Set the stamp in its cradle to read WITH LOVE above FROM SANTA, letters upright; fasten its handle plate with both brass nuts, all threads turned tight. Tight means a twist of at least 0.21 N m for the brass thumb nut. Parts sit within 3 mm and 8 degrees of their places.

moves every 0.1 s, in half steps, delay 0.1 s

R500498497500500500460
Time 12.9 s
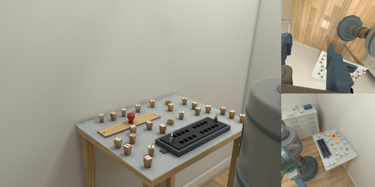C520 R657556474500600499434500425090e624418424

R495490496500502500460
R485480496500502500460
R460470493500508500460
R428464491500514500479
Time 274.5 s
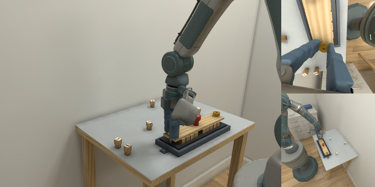C520 R529613449502600500520499402025e567472408

R487500502501622502500
R486500505501620502500
R489500508501620502500
R491500512503620500500
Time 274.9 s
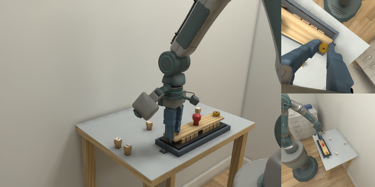C520 R526613449501600499437500422025e566473408

R492500513503620500500
R496500515503622500500
R499500516502622499500
R502500513502620499500
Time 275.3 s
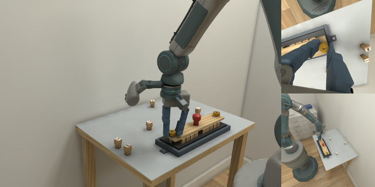C520 R525613452500600499400500498025e565474410

R505500514502620499500
R508500511502622499500
R510500510500618497500
R510500507500600497500
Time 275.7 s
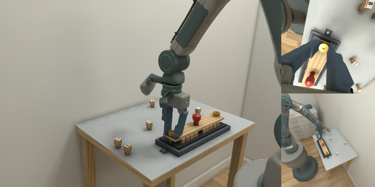C520 R526613454500600500434500575025e565474411

R509500506500580497500
R508500504500568500500
R508500501500564500500
R508500501500560500500
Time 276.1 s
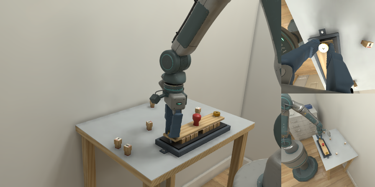C520 R527613455500600500483500598026e566474411

R507500500500552500500
R506500498500532500500
hold
hold
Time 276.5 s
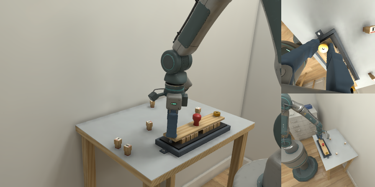C520 R528613455500600501511499599027e566474411

R503500498499502498510
R503500498499502498508
hold
hold
hold
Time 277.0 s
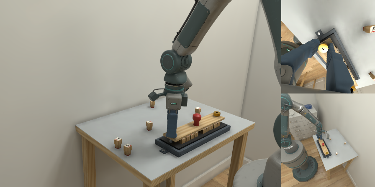C520 R528613455501600500511500599027e566474411

hold
hold
R503500498
hold
R503498500
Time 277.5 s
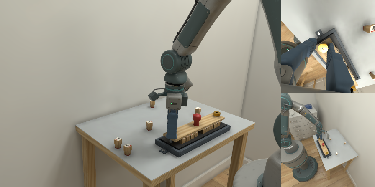C520 R528613455501600500512500599035e566474411

R502494503
R502486503
R500472500501500502535
R500448497
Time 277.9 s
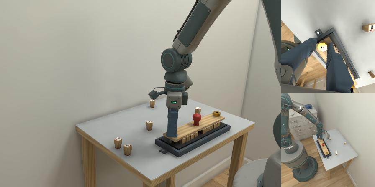C520 R528611456501600500512500599035e567473411

R500426497500500500500
R500416497
R499416498
R502428499
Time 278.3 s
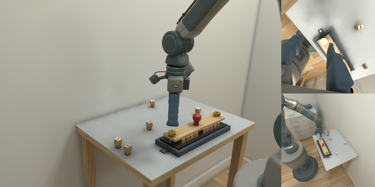C520 R528597456501600500512500599070e574469403

R502442499
R502462499
R499474498
hold
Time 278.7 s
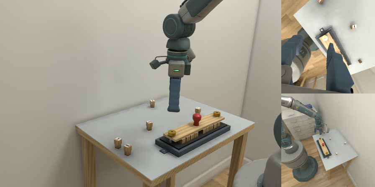C520 R528586456501600500512500599070e579467397

hold
R502498499
hold
hold
